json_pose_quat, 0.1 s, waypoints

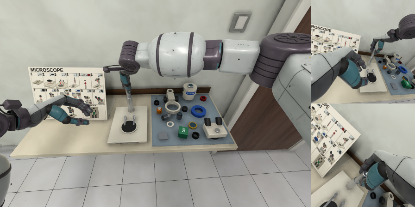R 819 115 925, 0 1 -100, 96 28 0, 14, tips 20 40 153, 34 76 155, 8 73 153. L 594 252 960, 11 -70 -70, -99 -15 0, 32, tips 21 -32 153, 33 -84 155, 9 -84 154. Base. Head -3 43. Camera 231 -5 1352, 73 -4 -68, -5 -100 0
{"right": {"position": [0.819, 0.115, 0.925], "rotation": [0.002, -0.599, -0.801, -0.003], "gripper": 0.014, "thumb": [0.020, 0.040, 0.153], "index": [0.034, 0.076, 0.155], "middle": [0.008, 0.073, 0.153]}, "left": {"position": [0.594, 0.252, 0.960], "rotation": [0.250, 0.700, -0.601, 0.292], "gripper": 0.032, "thumb": [0.021, -0.032, 0.153], "index": [0.033, -0.084, 0.155], "middle": [0.009, -0.084, 0.154]}, "base": [0.000, 0.000, 0.000], "head": [-0.052, 0.747]}

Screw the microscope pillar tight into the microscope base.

{"right": {"position": [0.820, 0.117, 0.925], "rotation": [-0.003, -0.863, -0.505, 0.000], "gripper": 0.000, "thumb": [0.024, 0.059, 0.147], "index": [0.032, 0.065, 0.152], "middle": [0.008, 0.068, 0.151]}, "left": {"position": [0.594, 0.252, 0.961]}, "head": [-0.047, 0.747]}
